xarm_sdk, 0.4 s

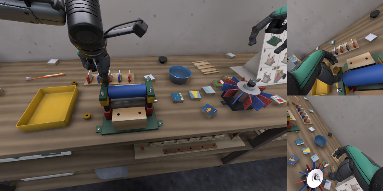R 498 -455 243, 0 0 -100, 91 42 0, 57, tips 15 11 125, 24 82 126, 6 83 126, -10 40 66, -21 40 59. L 493 75 153, 0 5 -100, -97 -26 -1, 40, tips 15 -19 124, 24 -74 125, 6 -75 125, -10 -40 66, -21 -39 59. Base. Head -7 36. Camera 162 -11 393, 69 -10 -71, -12 -99 2
right.set_servo_cartesian([498.1, -454.6, 243.2, 179.8, -0.1, 114.9])
right.set_gripper_position(505)
right.move_thumb(15.2, 10.8, 124.6)
right.move_index(23.7, 82.4, 125.6)
right.move_middle(6.3, 83.2, 125.5)
right.move_ring(-10.0, 40.3, 66.0)
right.move_little(-21.2, 39.6, 59.2)
left.set_servo_cartesian([492.7, 74.6, 153.1, -179.3, 2.6, -74.9])
left.set_gripper_position(357)
left.move_thumb(15.0, -18.9, 124.2)
left.move_index(23.9, -73.9, 125.4)
left.move_middle(6.4, -74.7, 125.4)
left.move_ring(-9.6, -40.3, 65.7)
left.move_little(-21.5, -39.5, 58.9)
base.move(0.0, 0.0, 0.0)
head.move(-7.0, 35.6)

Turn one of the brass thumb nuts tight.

right.set_servo_cartesian([498.1, -454.2, 243.4, 179.8, -0.1, 114.9])
right.move_thumb(15.2, 10.3, 124.6)
right.move_middle(6.3, 83.4, 125.5)
right.move_ring(-10.0, 40.3, 65.5)
right.move_little(-20.9, 39.6, 59.2)
left.set_servo_cartesian([515.5, 97.1, 155.0, -179.6, 0.8, -74.9])
left.set_gripper_position(350)
left.move_thumb(15.2, -19.7, 124.2)
left.move_index(23.9, -74.0, 125.4)
left.move_middle(6.3, -75.2, 125.4)
left.move_ring(-9.6, -40.3, 65.9)
left.move_little(-21.1, -39.4, 58.9)
head.move(-7.1, 35.6)
